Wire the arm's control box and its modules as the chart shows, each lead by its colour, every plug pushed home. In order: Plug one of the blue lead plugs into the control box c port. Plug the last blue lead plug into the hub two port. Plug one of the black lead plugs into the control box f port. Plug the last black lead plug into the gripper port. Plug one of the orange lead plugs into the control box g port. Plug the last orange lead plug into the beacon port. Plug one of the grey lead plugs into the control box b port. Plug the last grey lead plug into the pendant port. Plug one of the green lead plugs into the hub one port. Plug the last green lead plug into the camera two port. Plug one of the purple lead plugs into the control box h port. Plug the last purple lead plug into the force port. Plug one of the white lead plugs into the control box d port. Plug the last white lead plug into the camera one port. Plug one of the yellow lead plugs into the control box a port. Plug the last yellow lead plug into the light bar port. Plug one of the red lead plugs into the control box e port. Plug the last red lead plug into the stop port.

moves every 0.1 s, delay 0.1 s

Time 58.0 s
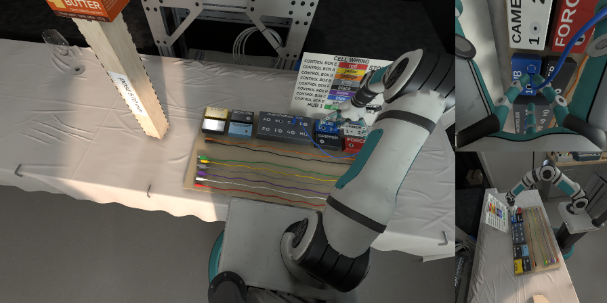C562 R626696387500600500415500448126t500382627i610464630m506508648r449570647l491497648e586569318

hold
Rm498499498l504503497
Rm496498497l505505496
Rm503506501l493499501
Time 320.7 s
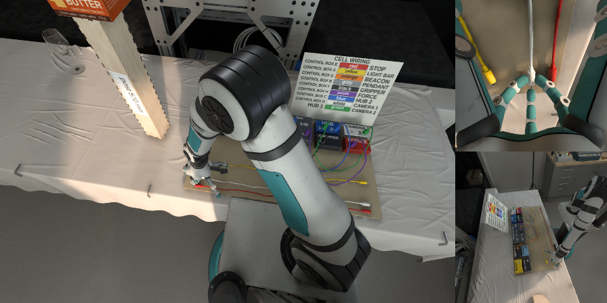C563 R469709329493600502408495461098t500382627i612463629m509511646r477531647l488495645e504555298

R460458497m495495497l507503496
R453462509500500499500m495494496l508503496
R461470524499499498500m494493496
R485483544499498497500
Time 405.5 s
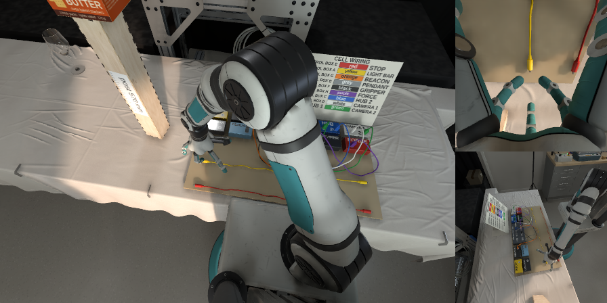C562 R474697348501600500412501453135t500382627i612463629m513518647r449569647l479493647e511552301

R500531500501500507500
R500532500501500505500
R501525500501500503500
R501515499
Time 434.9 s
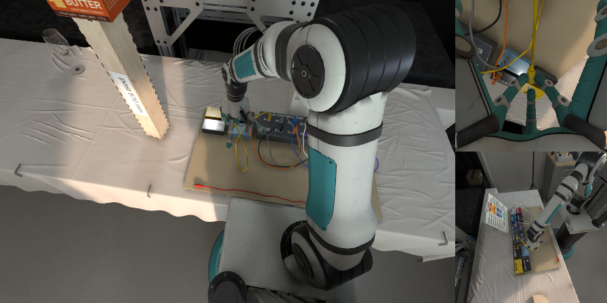C563 R502672373501600499410501543097t500382627i612463629m509508648r478531647l490494648e530544301

R442501529500462500500
R443506528500464500500
R449520525500467500500
R457535521500471500500
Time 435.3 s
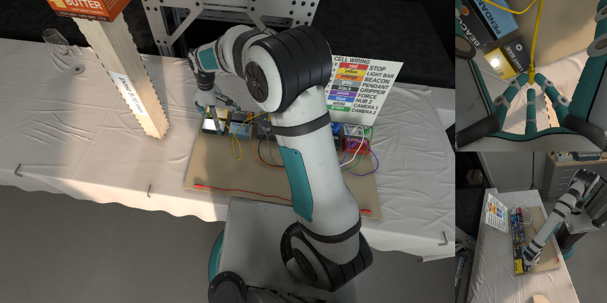C563 R474674387503600498401503483097t500382627i612463629m509508648r478531647l490494648e514561313

R472549515500478500500
R488555509501486501500
R501546503501493501500
R509530499
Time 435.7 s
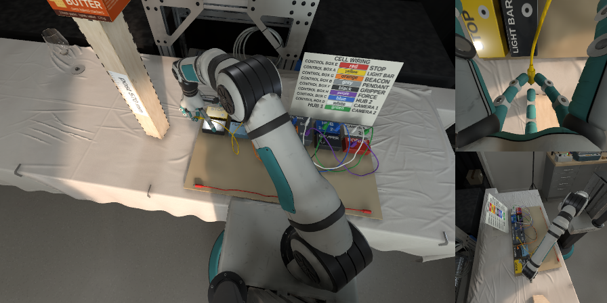C563 R464695393504600498411503455096t500382627i612463629m509508648r478531647l490494648e507578321

R508517498
R504511498
R501507499
R500505500
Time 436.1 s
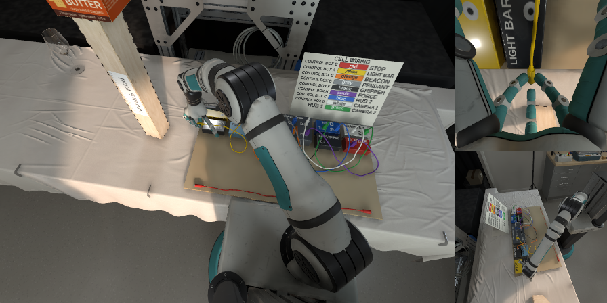C563 R466702393504600499411503455096t500382627i612463629m509508648r478531647l490494648e507581323

R499505500
R500505499
R501506499
R502505498
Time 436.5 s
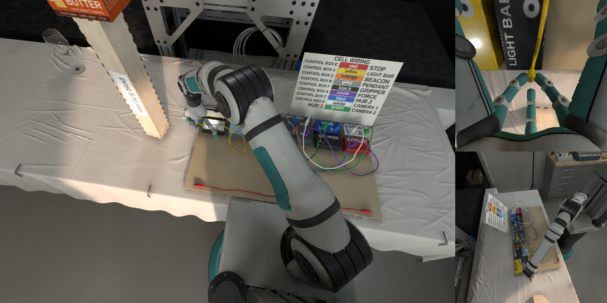C563 R465704393504600499411503455097t500382627i612463629m509508648r478531647l491493647e507582323

hold
hold
hold
Rr505493500
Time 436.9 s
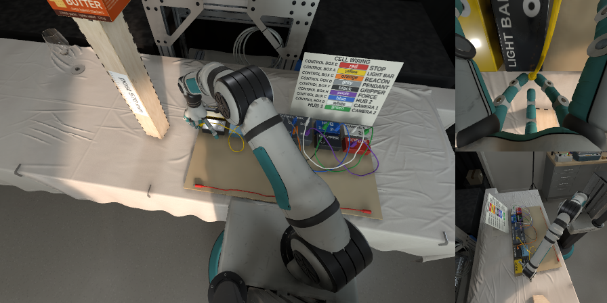C563 R465705393503600499411503455097t500382627i612463629m509509648r478531647l490494648e506582323

Rr504495501
Rr504495501
Rr504495501
Rr504495501
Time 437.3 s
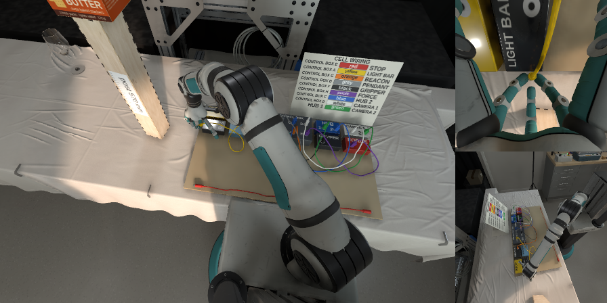C563 R465705393503600499411503455092t500382627i612463629m509510648r482526648l490494648e506582323

Rr504494500
Rr505493499
hold
hold
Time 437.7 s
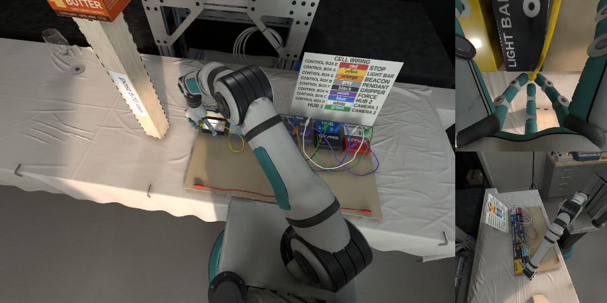C563 R465705393503600499411503455087t500382627i612463629m509510648r486520648l490494648e506582323

Rr503495499
hold
hold
hold
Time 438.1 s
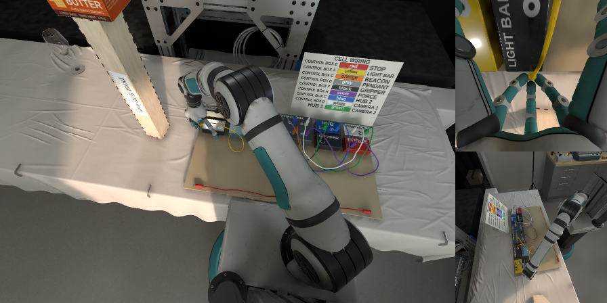C563 R465705393503600499411503455083t500382627i612463629m509510648r490514647l490494648e506582323

Rr501498499
Rr502498498
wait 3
R503502498
R504503498
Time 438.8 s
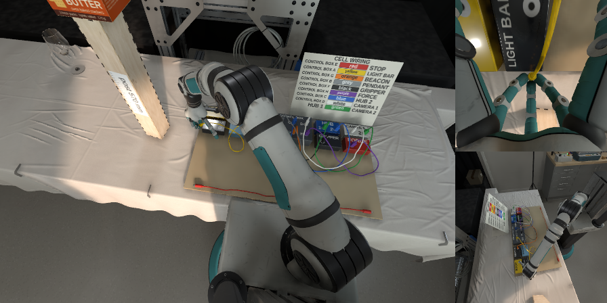C563 R465705393503600499411503455082t500382627i612463629m509510648r491513646l490494648e506582323

R506505498
R508505497r499501501
R507504497
R503500499
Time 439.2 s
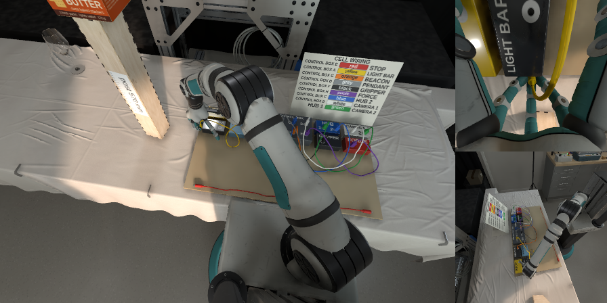C563 R467707393503600499411503455082t500382627i612463629m507511648r491513646l490495648e507583323

R500497499
R497494500
hold
R499497499
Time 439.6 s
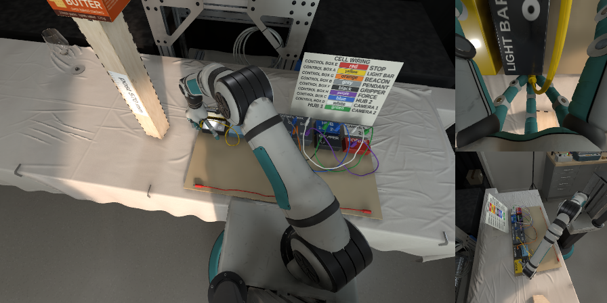C563 R466706393504600499411503455083t500382627i612463629m509510648r490513647l490494648e507583323

hold
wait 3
R501498499
hold
hold
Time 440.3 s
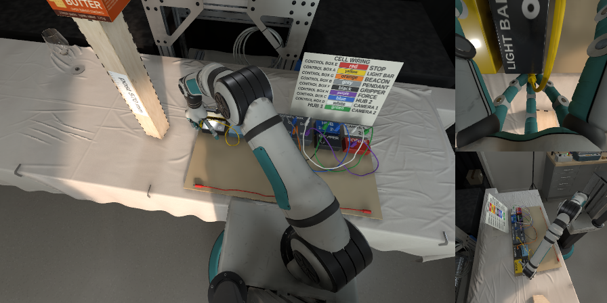C563 R466706393504600499411503455083t500382627i612463629m509510648r490513647l490494648e506583323

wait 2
R501489499
R502478499
R503465499500505499500
R506458498500510498500
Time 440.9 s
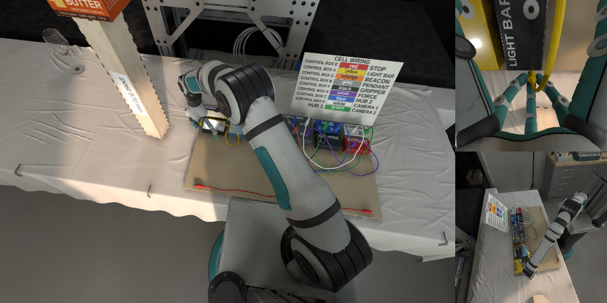C563 R466700393504600499410503456083t500382627i612463629m509510648r490513647l490494648e508578321

R510452497499518497500
R515452497498527496500
R519465498498535496500
R522482498497539496500
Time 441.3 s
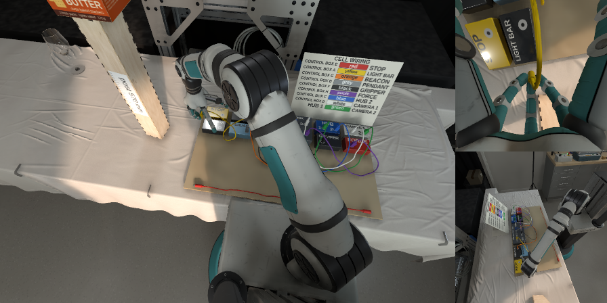C563 R470681392507600496401507486083t500382627i612463629m509510648r490513647l490494648e512568318

R523495497496541496500
R522499498496542497500
R523506498495542497500
R523513498493542497500
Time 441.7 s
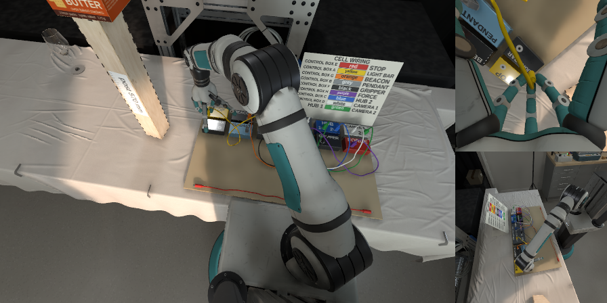C563 R479679391507599487408512538082t500382627i612463629m509509648r490513647l490494648e515568319

R522524499490539498500
R519530499488533499500
R514527499490524500500
R509517499494514500500
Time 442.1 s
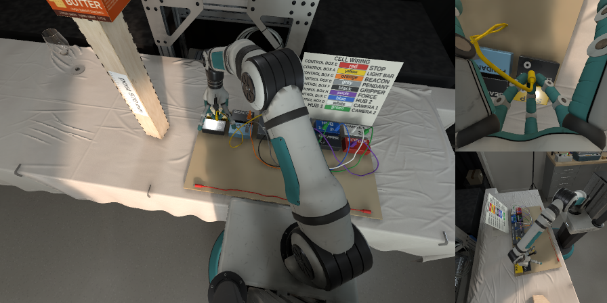C563 R487688391499596472443523579082t500382627i612463629m509509648r490513647l490494648e520576327

R505507499498506500500
hold
hold
R500498499500500501500
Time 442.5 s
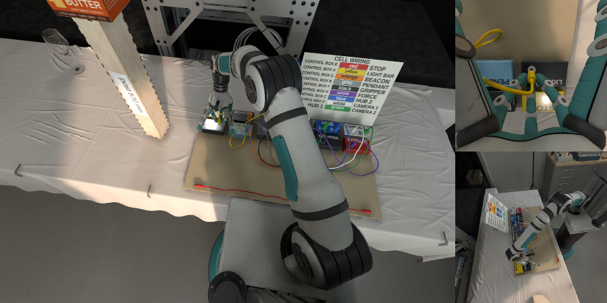C563 R489693391495594467454527585082t500382627i612463629m509509648r490513647l490494648e522580329

hold
R501498499500500500500
R501499499501500500500
R501501497506500500500
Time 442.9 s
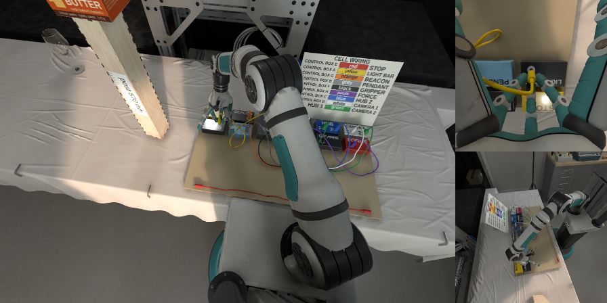C563 R489693391495594467454527585082t500382627i612463629m509509648r490513647l490494648e522580329

R501503496512501499500
R501504495514501499500
R500504495513500500500
R500505496509500500500
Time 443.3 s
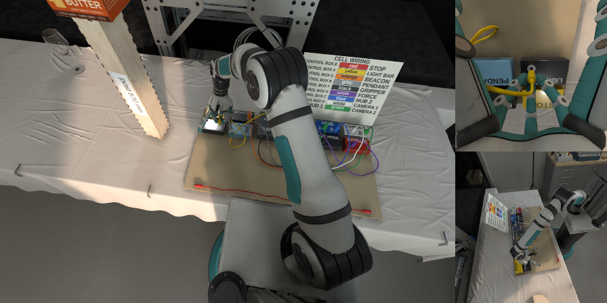C563 R489695390495598480455516588082t500382627i612463629m509509648r490513647l490494648e522573326

R501506497
R501506499
R501505500
R501503500
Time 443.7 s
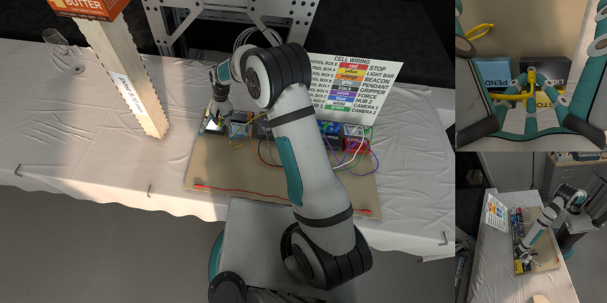C563 R489698390495599488455509589082t500382627i612463629m509509648r490513647l490494648e521571324

R501502500
R501502499
R501502499
R501502499
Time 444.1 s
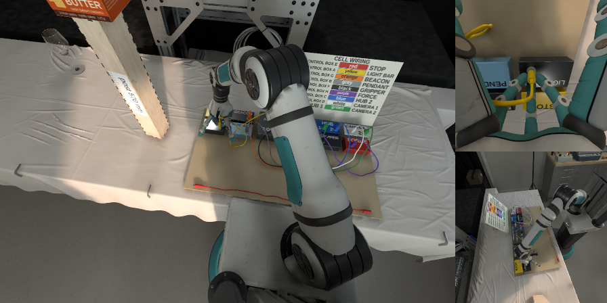C563 R489699390495599488455509589082t500382627i612463629m509509648r490513647l490494648e521572325

hold
hold
hold
R500502498
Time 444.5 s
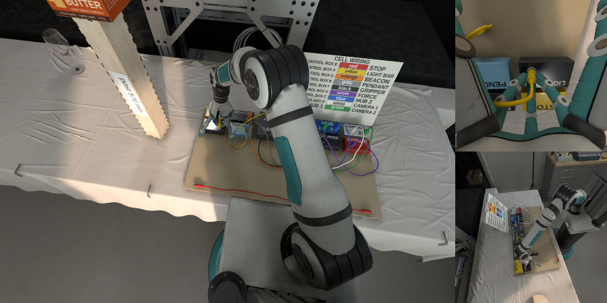C563 R489700390495599488455509589082t500382627i612463629m510508648r490513647l491493648e521572325

R500504498
R501506498
R501507499
R501508498
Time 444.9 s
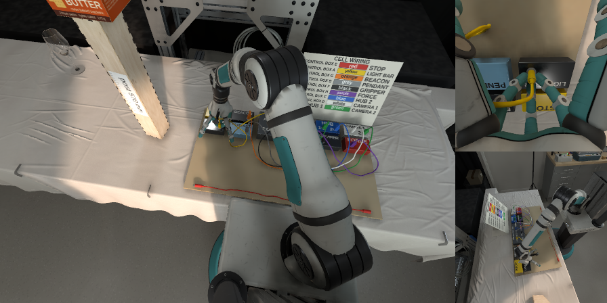C563 R489701390495599488455509589082t500382627i612463629m510508647r490513647l491493647e521573325

R501508498
R501507498
R501507498
R501507497
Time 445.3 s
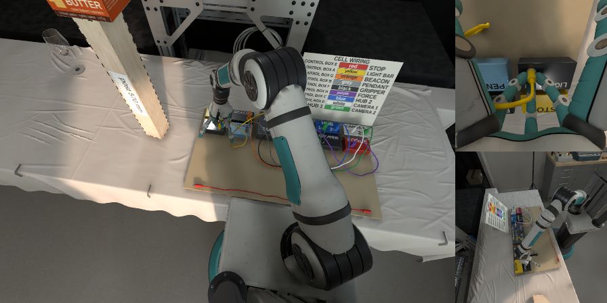C562 R489702391495599488455509589082t500382627i612463629m511507647r490513647l492492647e520574326

hold
R501503496
R501501497r500499500
R501501497
Rm489491493
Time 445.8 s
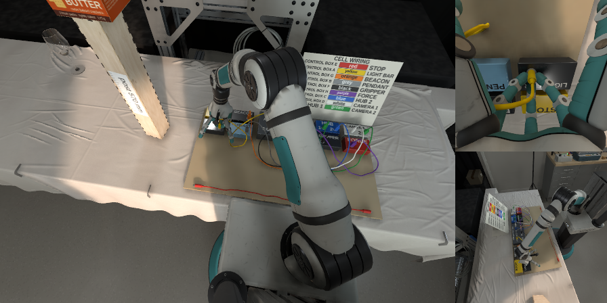C563 R489702390495599488455509589082t500382627i612463629m510507647r490513647l492492647e521574326

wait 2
Rm504505501r496506500l494498501
hold
Rm504505500l494498500
Rm504505500r496505499l494498500
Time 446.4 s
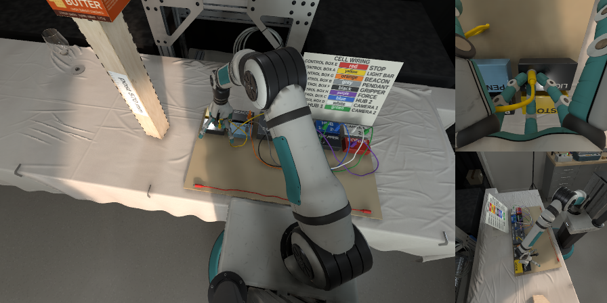C563 R489703390495599488455509589087t500382627i612463629m513511647r488516646l488491647e521574326

Rm504506500r496505499l494498500
Rm504506500r496506499l494498500
Rm504506501r495507500l493497500
Rm502505502r494509502l492497501
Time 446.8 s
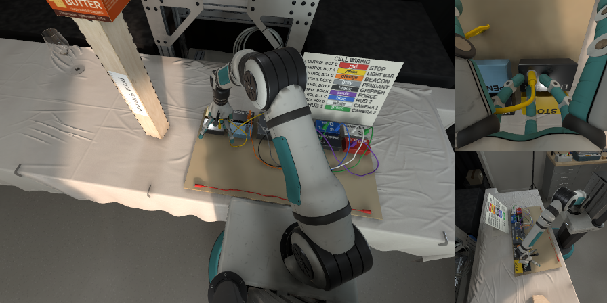C563 R489703390495599488455509589095t500382627i612463629m516516647r485521644l483490646e521574326

Rm499501502r493510503l493497503
Rm495495500r492512504l499500502
Rm496495500r492512503l506503500
hold
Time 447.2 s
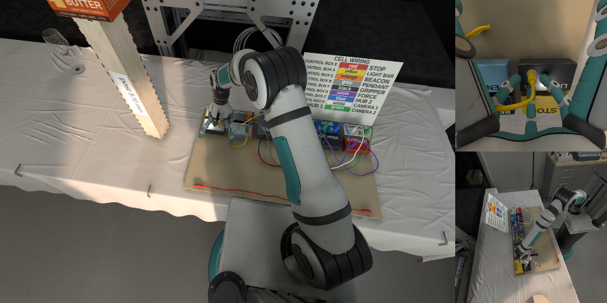C563 R489702390495599488455509589099t500382627i612463629m514514648r480528645l479488648e521574326

R500499499m501500500r499501502l504502499
R501488501500500500500r500499502l501500500
R501474502502500499500r502497502
R501456502507499497500m500502500r501499501l498501500
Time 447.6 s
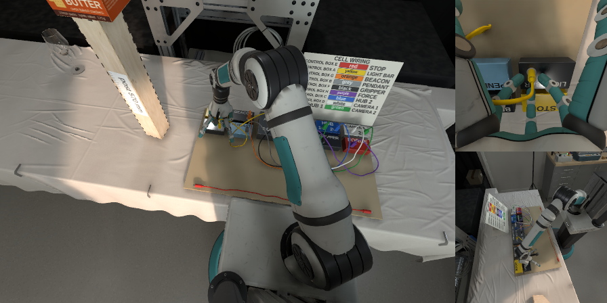C563 R489699390496599488455509589100t500382627i612463629m515514648r479528647l483490647e521573325

R499445497510496496500m499503499r500500499l497502500
R496444485508490497500
R492452472504482499500m499503499l498502499
R489468458501474499500
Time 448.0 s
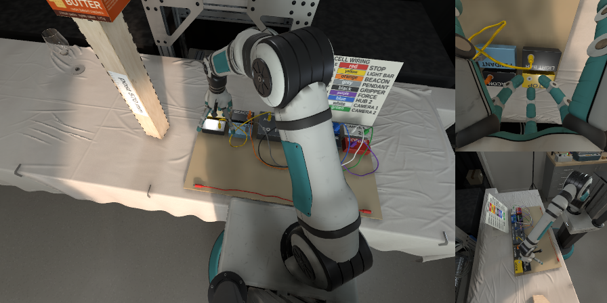C563 R488676386500600500443500582100t500382627i612463629m514517647r480528646l480492647e523554310

R486483447499468499500l499501500
R484494442498464500500
R484498441498464500500
R484499441499464499500
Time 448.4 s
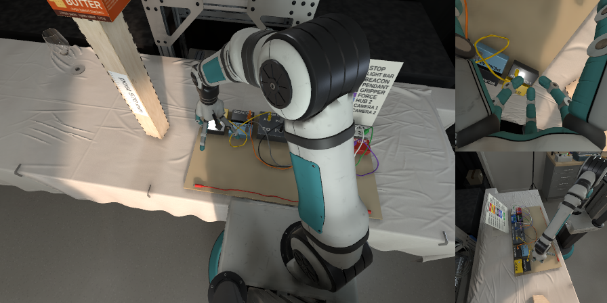C563 R482672366501600499413501550101t500382627i612463629m513518647r480528646l479493647e522546299

R484500442499464499500
R484503442498464499500
R484508444498465500500
R485521449499469500500
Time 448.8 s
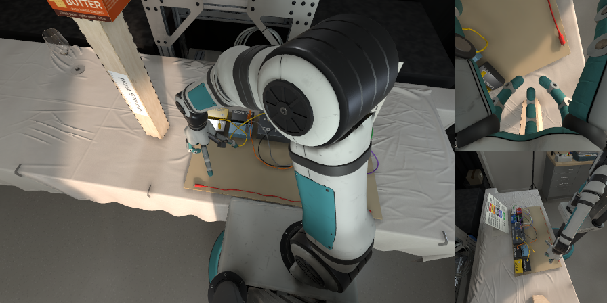C562 R474673338503600499400503492101t500382627i612463629m513518647r480528646l479493647e521539285

R488534456499473500500
R491543466499479500500
R494544475499485500500
R497534483500490500500
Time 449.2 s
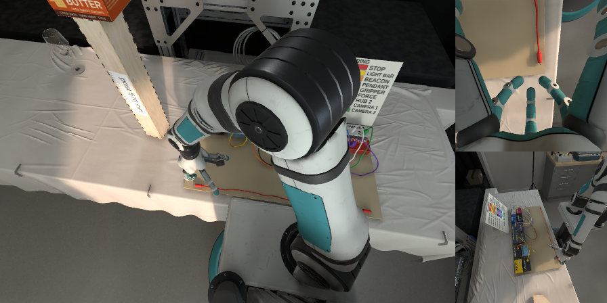C562 R469688324504600499407503463101t500382627i612463629m513518647r480528646l479493647e514542285

R498521490500494500500
R499509495
hold
R501499500
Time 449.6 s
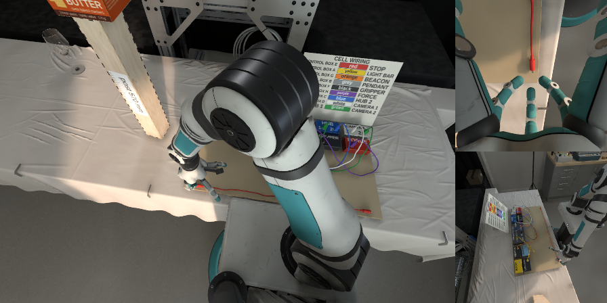C562 R468696320504600499410504456101t500382627i612463629m513518647r480528646l479493647e507546288

hold
hold
hold
R500510498501498504500
R499521498501497508500
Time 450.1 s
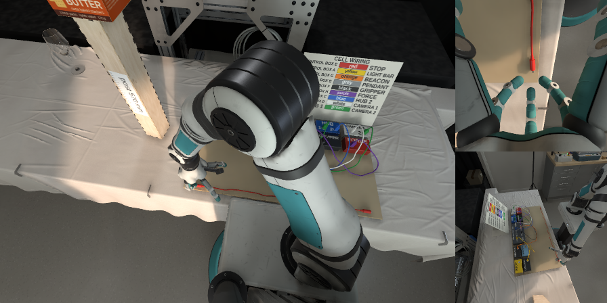C562 R468697321503600500411503455101t500382627i612463629m513518647r480528646l479493647e507547288

R500530498501497508500
R501531499501498506500
R501525498
R501515499
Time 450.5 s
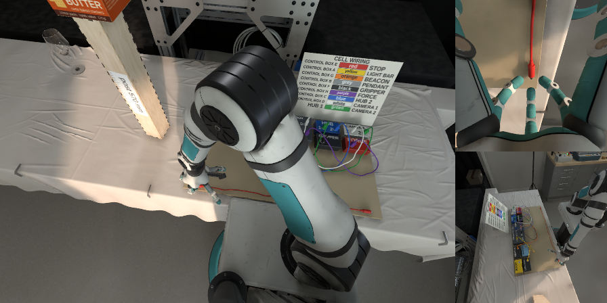C562 R468708320494600501412495452101t500382627i612463629m513518647r480528646l479493647e503552293

R501507499
hold
hold
Rm496495500r498504500
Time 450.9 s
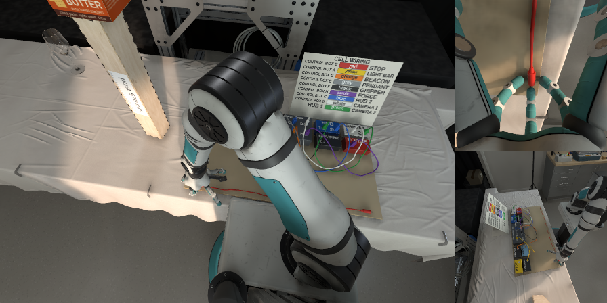C562 R468712320494600501412495452101t500382627i612463629m513518647r480528646l479493647e501555295

Rl506502500
Rm496495500
Rm496495500
Rm496495500l503501500
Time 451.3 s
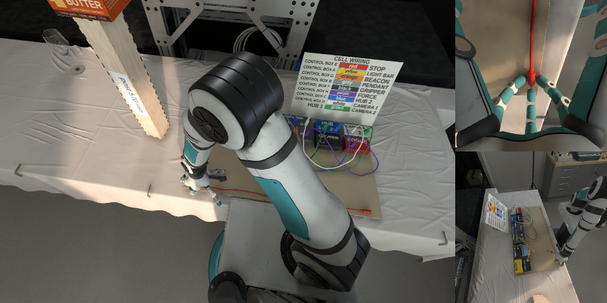C562 R468712320494600501412495452099t500382627i612463629m509513647r478531646l483495647e501555295

Rm497494499l502501500
Rm497494499
Rm497494499l503501499
Rm497494498
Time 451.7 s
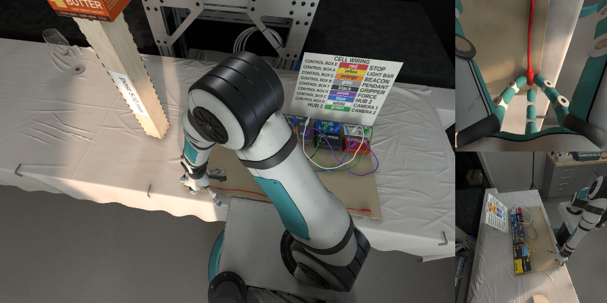C562 R468712320494600501412495452096t500382627i612463629m507509647r478532646l485495647e501555295

Rm496494497l504502499
Rm495494496
Rm495494495
Rm495496496l506503499
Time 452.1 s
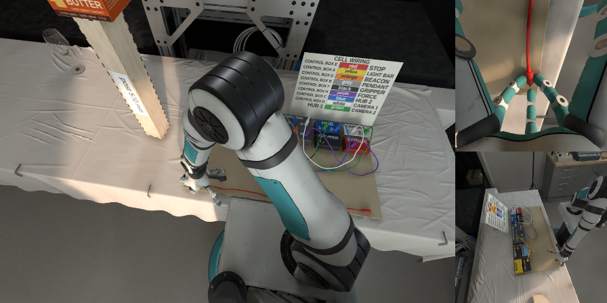C562 R468712320493600501412495452095t500382627i612463629m507508647r478532646l485494648e501554295

Rm496498497
Rm495499497l506504499
Rm494499497l506505499
Rm493498496l508506497
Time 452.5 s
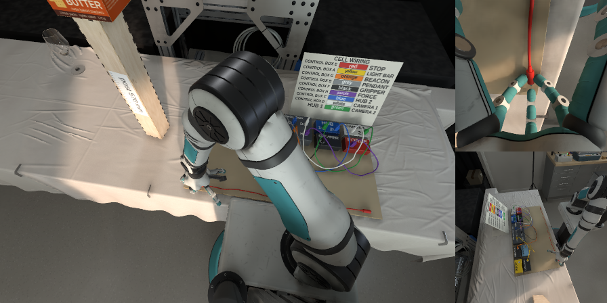C562 R468711320493600501412495452097t500382627i612463629m507510647r478532646l487495649e501554295

Rm492496495l510507495
Rm491493494l511507493
Rm491491494
Rm493492495
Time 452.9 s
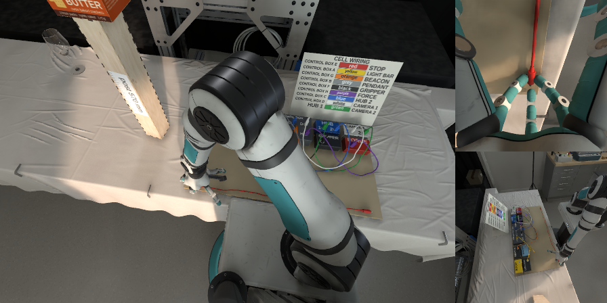C562 R468711320493600502412495452097t500382627i612463629m507511647r478532646l488496649e501554295

hold
Rm494491495l511508493
Rm494491496
hold
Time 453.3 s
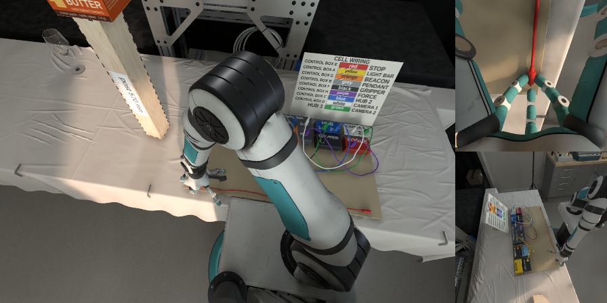C562 R468712320493600501412495452097t500382627i612463629m508510648r478532646l488496648e501554295

Rm493490494l513507492
Rm491489492l513506492
hold
hold
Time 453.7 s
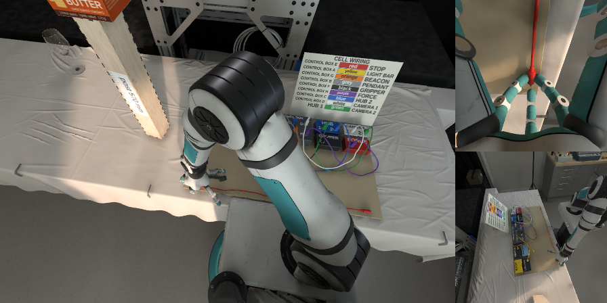C562 R467712320493600501412495452097t500382627i612463629m508510648r478532646l489495648e501554295

hold
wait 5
R502488499
R499474499
R484461503
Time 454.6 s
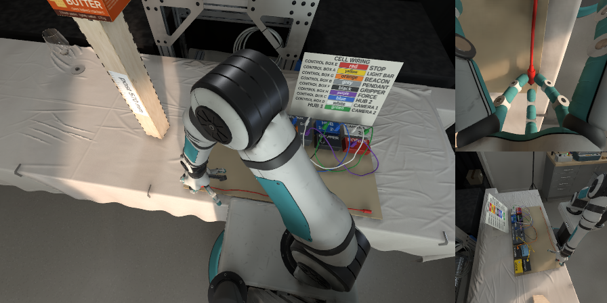C563 R468708320494600501412495452097t500382627i612463629m509509648r478532646l489495648e502553294

R469456506
R457456510
R456462515
R470471531500500499500
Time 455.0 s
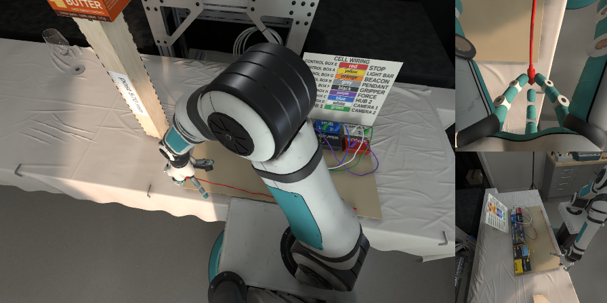C562 R451689325494600501412495452097t500382627i612463629m509508648r478532646l489495648e506546286

R487479548
R504488557499501498500
R514494559499501498500
R519497560500501497500
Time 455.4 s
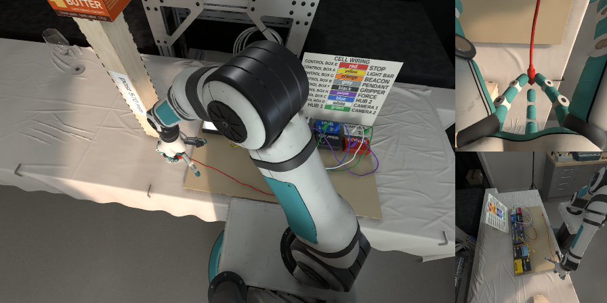C563 R451683347497600500412497453097t500382627i612463629m509508648r478532646l489495648e507551295

R520497560501501497500
R519497559500501497500
R519497558500501498500
R519501558501501498500
